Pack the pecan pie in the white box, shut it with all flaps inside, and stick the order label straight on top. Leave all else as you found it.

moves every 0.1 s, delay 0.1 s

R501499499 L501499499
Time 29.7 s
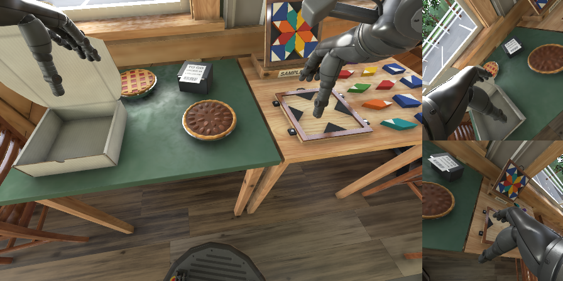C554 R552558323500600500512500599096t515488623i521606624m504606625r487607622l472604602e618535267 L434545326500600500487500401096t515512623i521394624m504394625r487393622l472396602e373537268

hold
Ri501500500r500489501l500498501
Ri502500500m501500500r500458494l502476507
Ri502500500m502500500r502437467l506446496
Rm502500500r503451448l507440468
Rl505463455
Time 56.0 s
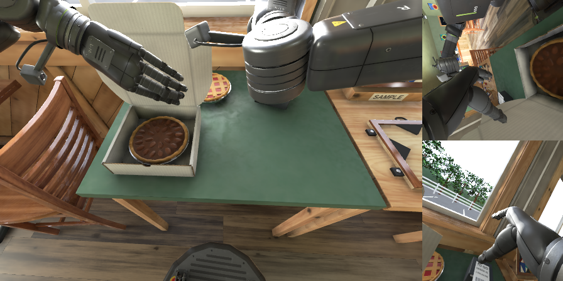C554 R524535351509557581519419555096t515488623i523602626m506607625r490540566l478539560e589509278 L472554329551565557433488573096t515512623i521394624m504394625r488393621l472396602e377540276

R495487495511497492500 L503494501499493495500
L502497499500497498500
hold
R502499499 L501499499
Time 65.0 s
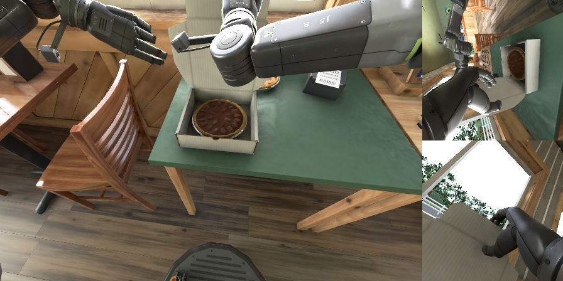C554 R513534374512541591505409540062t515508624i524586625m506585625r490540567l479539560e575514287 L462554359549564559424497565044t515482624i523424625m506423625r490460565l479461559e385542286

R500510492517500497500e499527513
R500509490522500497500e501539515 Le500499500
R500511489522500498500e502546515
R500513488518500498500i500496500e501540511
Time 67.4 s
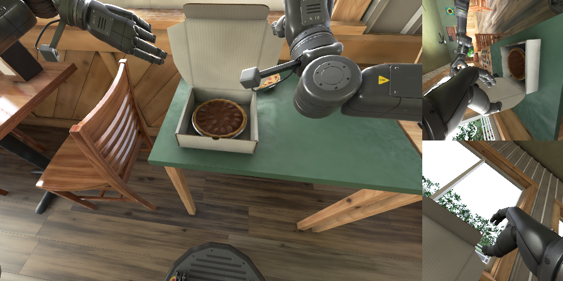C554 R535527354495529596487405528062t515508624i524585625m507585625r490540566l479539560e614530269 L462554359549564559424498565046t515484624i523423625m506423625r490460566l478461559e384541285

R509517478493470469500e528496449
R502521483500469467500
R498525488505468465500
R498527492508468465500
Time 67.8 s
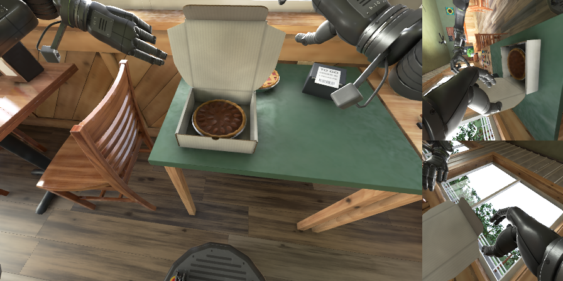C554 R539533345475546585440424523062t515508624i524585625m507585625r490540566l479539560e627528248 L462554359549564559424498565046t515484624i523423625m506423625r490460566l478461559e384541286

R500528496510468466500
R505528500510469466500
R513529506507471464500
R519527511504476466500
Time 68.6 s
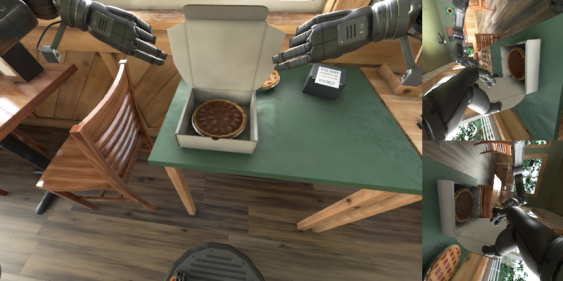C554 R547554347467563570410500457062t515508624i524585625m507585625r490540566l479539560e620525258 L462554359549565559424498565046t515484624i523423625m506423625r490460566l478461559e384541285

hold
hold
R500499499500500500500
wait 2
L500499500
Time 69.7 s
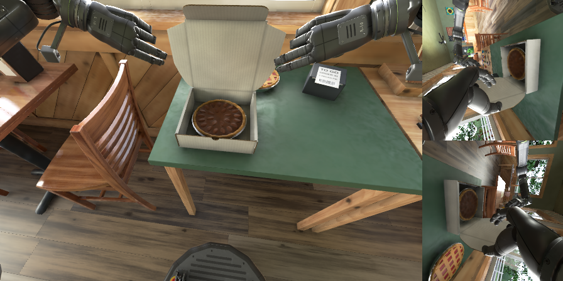C554 R548554348468565569410502457062t515508624i524585625m507585625r490540566l479539560e620524259 L462554359549564559424498565046t515484624i523423625m506423625r490460566l478461559e384541286

R498505531t500505500m500495500 L510505529499500500500
R499506538499500500500t500504500i500496500m500496500 L512505536
R498503537t500503500i500498500m500498500 L512502535
R497499531t501513499i499493500m500494499r500500498l500500498 L512499529500499500500
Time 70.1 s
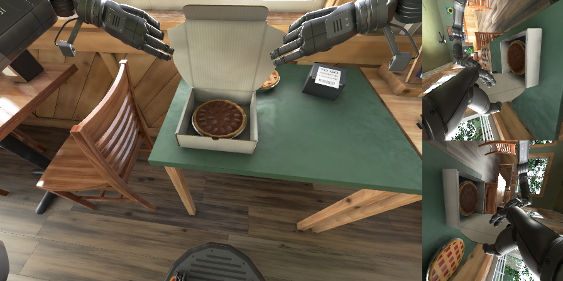C554 R548556360468566568410502457051t515513624i524579625m506580625r490540566l479539560e613526269 L465556370549565558424499565046t515484624i523423625m506423625r490460566l478461559e393541294

R490498521t500501500i500499500m500499500r499500500l501500500 L515497518
R482498511i500501500l500500501 L520498507
R478498504500504500500r500500501l500500501 L522498499501496501500
R480498500500510500500t500498500 L521499494500490500500
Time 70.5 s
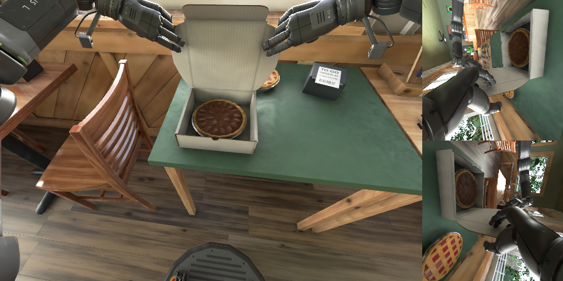C554 R543556369468566568410501457044t515518624i523576625m506577625r490540566l479539559e604527277 L471556379549565558424499565046t515484624i523423625m506423625r490460566l478461559e403540300

R485498496500518500500 L514498491500482500500
R490499492501524500500 L508499490500475500500
R490499490501528501500t500503500 L506498488500472499500m500499500
R488499489500529501500t500506500i500499500m500499500 L507499487500472499500t500497500m500499500
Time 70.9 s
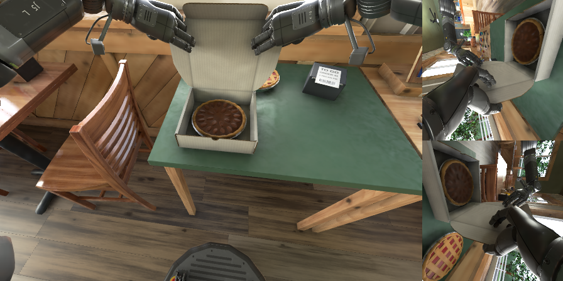C554 R538556369485566573402502478050t515512624i524577625m507578625r490540566l479539560e605520273 L477557377533566567411498546049t515487624i523423625m506423625r490460566l478461559e397538296

R487499489500525501500t501511499i500497500m499497500r500500498l500500498e482465490 L509499487501475499500t501496500e494470486
R486499489500520501500t502517498i500494499m499495499r500500497l501500497e454444484 L511498487501480499500t501494500m500498501e501468489
R486499488501510501500t501520497i499493499m500494498r500500497e461456488 L513498485500491499500t501494500i500501500m500500501
R488496488501501499500t501502501i500503501m500504501r500500502l500500502e478475492 L513498483500503499500t501488499i500504499m500504499r500500498l501500498
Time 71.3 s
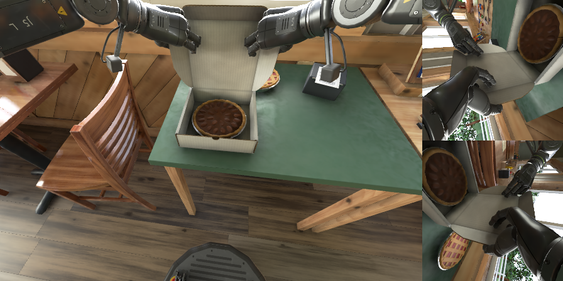C554 R534557365507567574400500510045t514514624i524574625m506574625r490540564l479539558e597503267 L479556373509565575401499512052t514490624i523423625m506423625r490460566l478461559e393527290

R487498489501492499500r500500502l500500502e505506502 L512499485500510500500t501482498i500507499m500507498r500500497
R490499493500492500500t499495501e510512505 L510499492500508501500t500497500i500497500m500498500r500501500l501500500
Ri500502500r500500501l500500501 Lt499500500i500495501r500500502l500500502
L503498498
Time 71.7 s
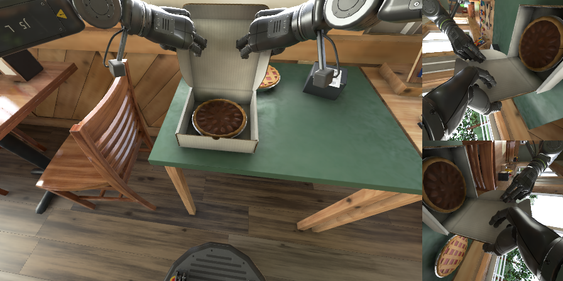C554 R529556362505565575400501506050t515512625i523577626m506578625r490540566l479539559e595499266 L483556368515565575402500519042t515484624i523427625m506427624r490460564l479461558e393527290

Rt500504500 L501499498
Rt501505500 Lt500495500
R500499499t501506500 L500499499500500500500
Rt501507500 Lt500494500
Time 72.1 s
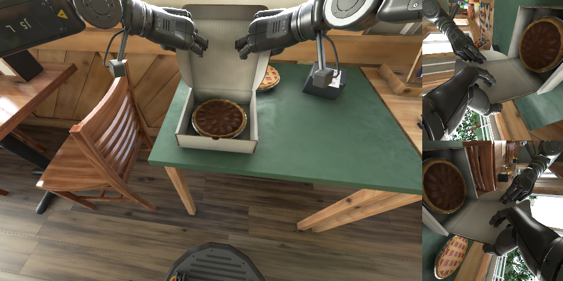C554 R529556362505566575400500506051t515512625i523578626m506578626r490540566l479539560e595499266 L483556368515565575402500519050t515488624i523422626m506422625r490460566l479461560e393527290

Rt500507499 L501499499t500493500
Rt500508499
Lt500493500
hold
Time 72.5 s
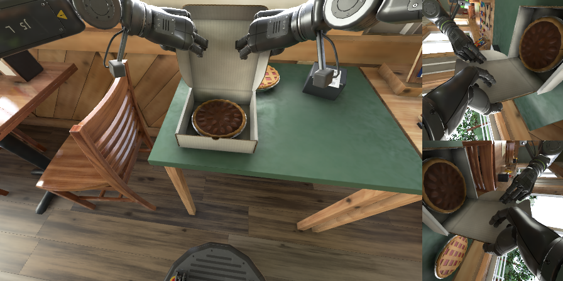C554 R529556362505566575400500506049t515514624i523578626m506578626r490540566l479539560e595499266 L483556368515565575402501519049t515486625i523422626m506422625r490460566l479461560e393527290

Rt500508499 Lt499493499
R498499497500498500500 L504499497500502501500t499493499
R496499494501496500500 L508500493500505501500
R492500492501492500500 L512500491500508501500t500493499
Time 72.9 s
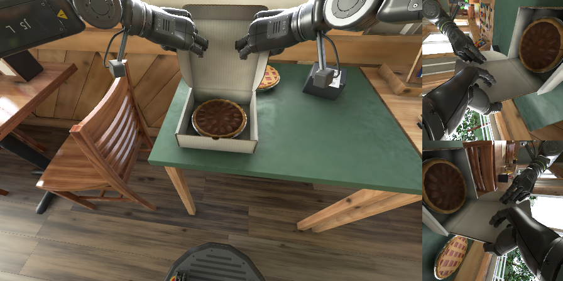C554 R529557362504566575400500504048t515515624i523578626m506578626r490540566l479539560e595499266 L484556367516565574402500521048t515485625i523422626m506422625r490460566l479461560e393527290

R487499493500489500500 L514499491500511501500t500492499
R489499495500489500500t501508500 L512499493500511501500
R495499496500492500500 L506499495500509501500t499492499
R506499493500495500500t501508499 L494499496
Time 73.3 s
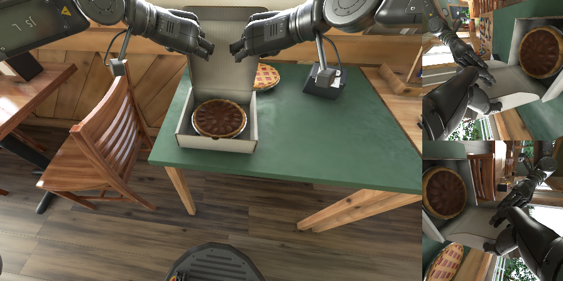C554 R525557359494565576400500491047t515515624i523578626m506578626r490540566l479539560e599505268 L488557364525565572406499533048t515485624i523422626m506422625r490460566l479461560e394530292

R518498490 L481499496500503500500
R525498483 L472498490
R525497474 L470497481t499496500
R520496470t499502500 L475495476t500498500
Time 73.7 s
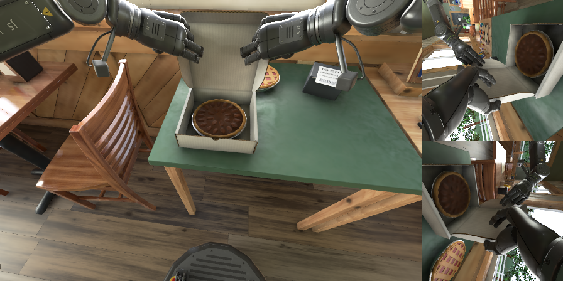C554 R532557355492565575401500489042t516521624i523578626m506578626r490540566l479539560e606509264 L480557361527565571407499537042t514479624i523422626m506422625r490460566l479461560e389533289

R513496472t499500501 L481496477t500500501
R507498482t499496501 L489498485t500504501
R503500493t500495501 L495499494t501505500
Rt500495500 Lt501504500
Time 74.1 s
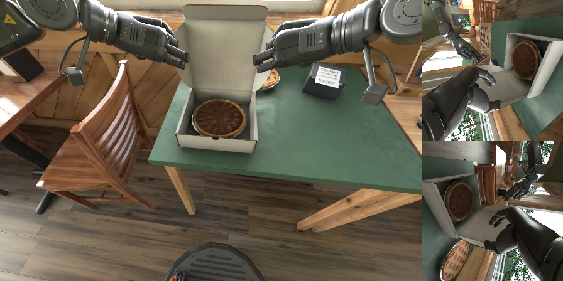C554 R537556346491565576401500489043t515520624i523578626m506578626r490540566l479539560e613508256 L473556354527565571407499537043t514480625i523422626m506422625r490460566l479461560e382535282

R501499500 L500499500
hold
Lt500501500
hold
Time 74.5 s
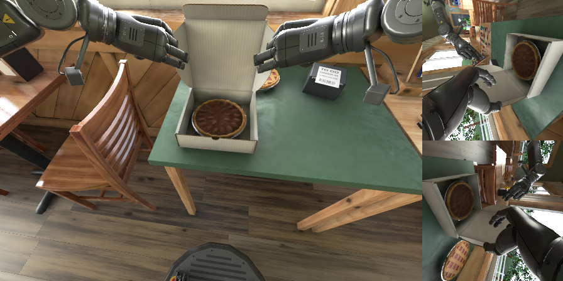C554 R537556346492565575401500489047t515516624i523578626m506578626r490540566l479539560e613508255 L473556354527565571407499537046t515483624i523422626m506422625r490460566l479461560e382535281

R500499498
L500499499
R500498499
R500498499
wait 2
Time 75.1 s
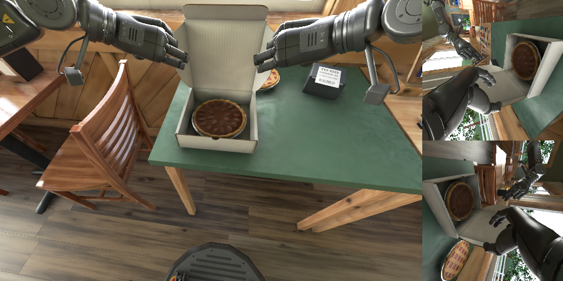C554 R537556346492565575401500489047t515516624i523578626m506578626r490540566l479539560e613508255 L473556354527565571407499537047t515484624i523422626m506422625r490460566l479461560e381535281

R505496502496502503500t500497500i500503500m500503500 L496495503496497498500t500504500i500497500m500497500
R511491506492506507500t500492500i500508500m500508500 L491491508491493495500t500508500i500492500m500492500
R519486511487510512500m500507500 L486486514484490492500
R523483513483513515500 L482483518480487490500
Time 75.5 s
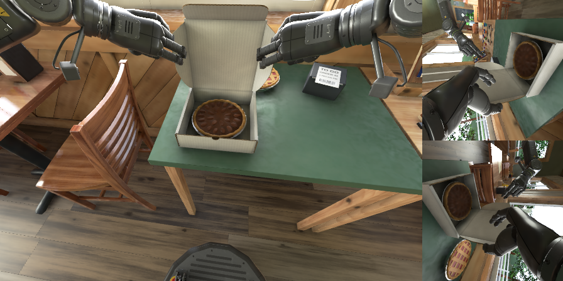C554 R540554347491570571400493494057t515511624i523583626m506583626r490540566l479539560e613508255 L471554356526570566405506531057t515489624i523417626m506417625r490460566l479461560e382535281

R526482515481514516500 L480481520478486489500
R526481515482514516500 L479481520478486489500
R526482515482514517500 L478481520478486488500
R525483516481514517500 L480482521477485488500
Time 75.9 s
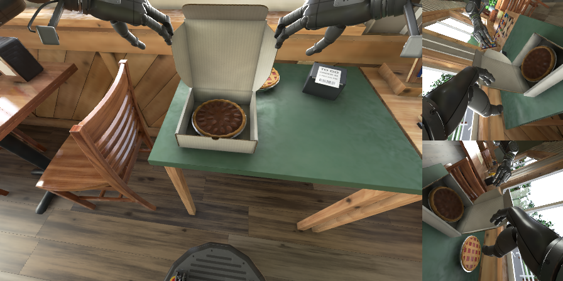C554 R550547353485584552406472518062t515508624i523585626m506585626r490540566l479539560e614510256 L462547364527584547404527507062t515491624i523414626m506414625r490460566l479461560e384533284

R520487522481514516500 L487487526477485489500
R511493529482514516500 L497493530478486490500e526491521
R500500535483513514500 L508500534481488491500e531493525
R491503536487510512500 L518504533485490492500
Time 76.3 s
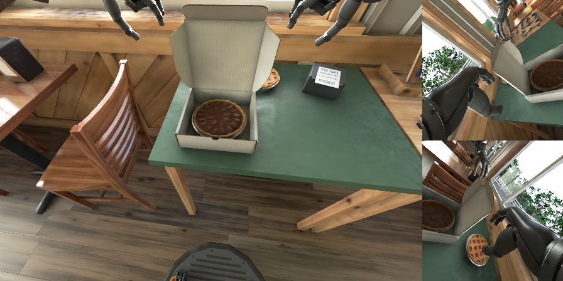C554 R556544363473591533420460545062t515508624i523585626m506586626r490540566l479539560e610512262 L458544375534591524411540476062t515491624i523414626m506414625r490460566l479461560e391530290

R480504531492506507500 L527505525491493495500
R472504522 L533503515
R466501511500501500500 L536500503500499500500
R465499503 L535499495
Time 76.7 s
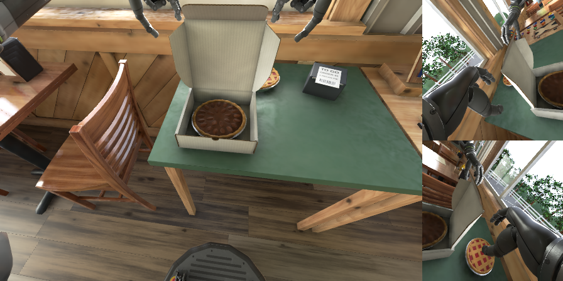C554 R547546374467591525427459555062t515508624i523585626m506586626r490540566l479539560e599514274 L470546383538591516416541465062t515491624i523414626m506414625r490460566l479461560e404529298

R471499495 L528500488
R476501489 L522501483
R485503481 L511503478
R491504474 L504504473
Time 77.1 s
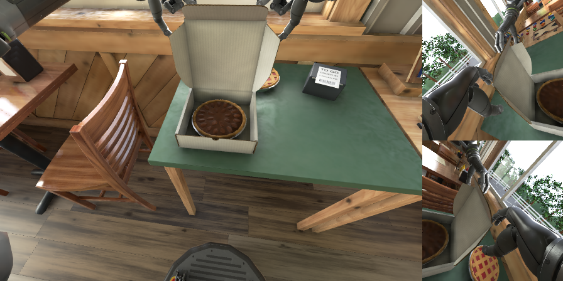C554 R535546372467591525427459555062t515508624i523585626m506586626r490540566l479539560e595512276 L481546379538591517416541465062t515491624i523414626m506414625r490460566l479461560e405528299

R494505471 L499504470
R494505471 L499504470
R495507472 L499507471
R495509473t501501500 L500509472
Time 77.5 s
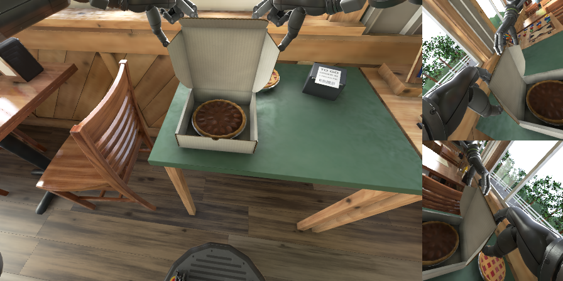C554 R532549361467591526427458555063t514508624i523585626m506586626r490540566l479539560e601508269 L481549368538591517416541465063t514492624i523414626m506414625r490460566l479461560e396528293

R495511474t502501500 L500511473
R495511476 L500511475
R493509481 L503509480t502500500
R490505488 L507505486
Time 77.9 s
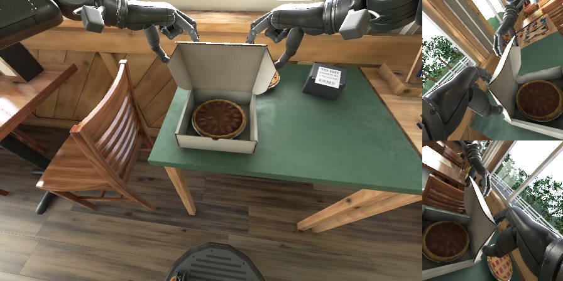C554 R530554351467591526427458555062t514508624i523585626m506586626r490540566l479539560e605506263 L480554357538591517416541465063t514492624i523414626m506414625r490460566l479461560e389529287

R487502495t503501501 L512502492t503500500
R486500499500500500500 L514500496
R487501496502500500500t504503500 L513501493502500500500t503498500
R489506490505500500500 L510506488505500499500t503496500
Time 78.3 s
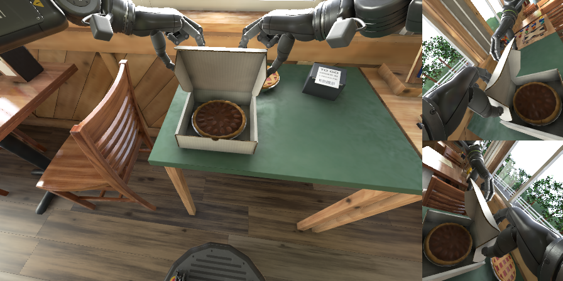C554 R525555350468591526427459555066t514504625i523585626m506586626r490540566l479539560e604505263 L485555355538591517416541465066t514495624i523414626m506414625r490460566l479461560e389528287

R492513482510500499500t502503500m500499500 L505513480510500499500t502494501i501501500m500502500r500500499l500500499
R494519475514500499500t502511500i500496500m500494499r500500498l500500498 L501519474514500498500t501489501i500503500m500504500r500500497l500500498
R495523472518500498500t502519500i500492500m500491499r500500497l501500497 L498523472518500498500t501487500i500504500m500504500l501500497
R496525474520500498500t502518500m500493499r500500497 L499525474520500497500t501489500r500500497e486493479
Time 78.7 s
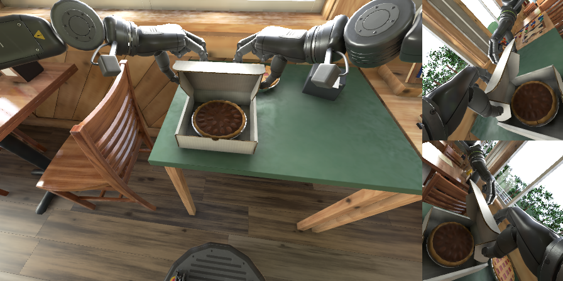C554 R523561343469587539426452548062t514506624i523584626m506582625r490540565l478539559e606505261 L486561348539587531417547472062t514493625i523415626m506417625r490460565l478461558e385529283

R497523479518500498500t501513499i500492499m500495499r500500497l501501497 L501523478518501497500t501493500i500503500r500500497l501499497e498473482
R498519484514500498500t500506499i500494499m500498500r500500497 L502519482514501498500t501497500i500502500m500499500r500500497e511459489
R499516487512500498500t499502500i500496500m500500501r500500497l500500498 L500515487512500499500t501498500i501500500r500500497l500500498e509472494
R499519487514500498500t499501500i501497500m500502501r500500497l500500498e510524507 L499518487513500499500t501498500m500498500r500499498l500500499e499500499
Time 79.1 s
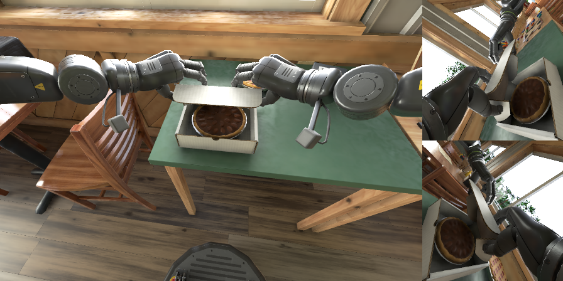C554 R521569336472576558425444536052t515511624i523581625m506576624r490540561l479540555e612511260 L486569340542576549419556484060t514492624i523416625m506418625r490460561l479460555e383520276

R499524486516499498500t499501500i501498500m500502500r500501498l500501498e514537510 L498524486516500498500t501498500i501499500r500499500e493523504
R501524486516500498500t500501500m500502500r499502500l500501500e516542508 L496525487516500499500m500498500r500499502l500500501e489529503
R504519489513500498500i500498500m500502500r499501501l500500502e516539502 L494519491514500499500t501497500i500499500r500500502l500500502e486532499
R510511492509500498500i500498500r500500502e517534492 L490511495509500499500t501498500r500500502e484530492
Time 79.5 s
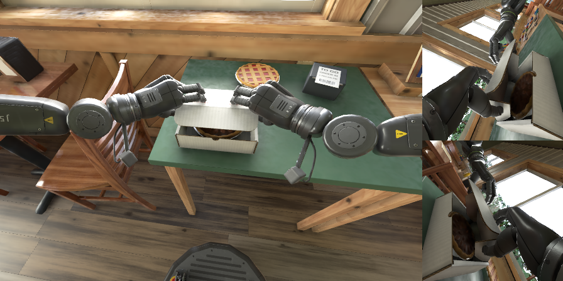C554 R521577331473563573424440524058t514508624i524583625m506578625r490541560l479540554e617524263 L484578336544563564420560496064t514494624i524415625m506416625r490459561l479460555e381524276

R515503495t500502500r500500502l500499502e518524485 L486502499r500501502l500501502e482528485
R516490498i500498500r500500502l501499502e516513480 L485489502501500500500e482523480
R513475501t500499500i500502500m500506500r500500502l500500502 L487475505m500499500r500500502l500500502e486516481
R508468502498501501500i500504500r500500502l500500502 L493471511499500500500r500500502e494507491
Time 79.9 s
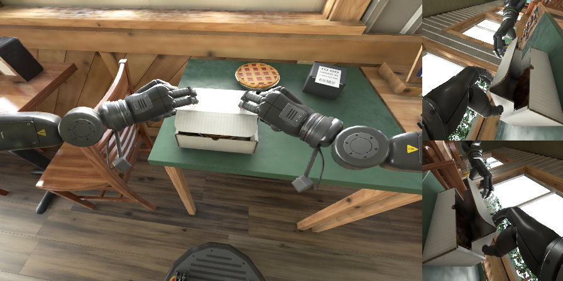C554 R527577330474559576423440520056t515509624i524582625m506579625r490541562l479539557e624534258 L479576336544559567420560499063t515493624i523415625m506416625r490460563l478461557e374536270

R501469501496502502500m500505500r500500502l500500502 L500477522496500501500r500500502l501500502e503500507
R493477499493504503500r500500502 L508490535491500501500
R487482498491506503500 L515501546488500501500
R483489496489507503500r500499501l501500501 L518510552486500501500
